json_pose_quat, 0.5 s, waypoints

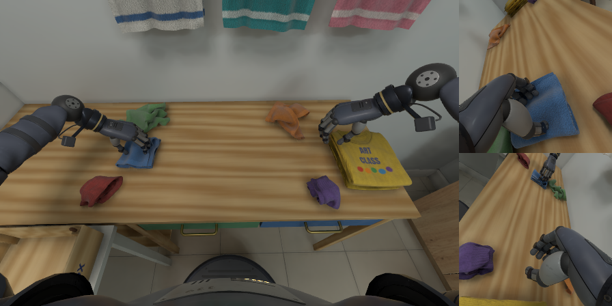R 475 -304 933, -1 0 -100, 24 97 0, 23, tips 15 28 124, 21 66 125, 4 66 125, -12 66 122, -28 68 109. L 525 342 809, -1 -1 -100, -11 99 -1, 52, tips 15 -14 124, 21 -81 125, 4 -82 125, -13 -76 122, -27 -78 109. Base. Head 0 54. Camera 123 0 1357, 58 0 -81, 0 -100 0
{"right": {"position": [0.475, -0.304, 0.933], "rotation": [0.002, -0.122, -0.992, 0.002], "gripper": 0.023, "thumb": [0.015, 0.028, 0.124], "index": [0.021, 0.066, 0.125], "middle": [0.004, 0.066, 0.125], "ring": [-0.012, 0.066, 0.122], "little": [-0.028, 0.068, 0.109]}, "left": {"position": [0.525, 0.342, 0.809], "rotation": [0.003, 0.056, -0.998, 0.004], "gripper": 0.052, "thumb": [0.015, -0.014, 0.124], "index": [0.021, -0.081, 0.125], "middle": [0.004, -0.082, 0.125], "ring": [-0.013, -0.076, 0.122], "little": [-0.027, -0.078, 0.109]}, "base": [0.000, 0.000, 0.000], "head": [0.001, 0.949]}

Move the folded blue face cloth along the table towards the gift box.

{"right": {"position": [0.475, -0.304, 0.932], "thumb": [0.015, 0.027, 0.124], "index": [0.021, 0.065, 0.125]}, "left": {"position": [0.525, 0.414, 0.808], "rotation": [0.002, 0.047, -0.999, 0.002], "gripper": 0.051, "index": [0.021, -0.080, 0.125], "ring": [-0.013, -0.075, 0.122], "little": [-0.027, -0.077, 0.109]}}
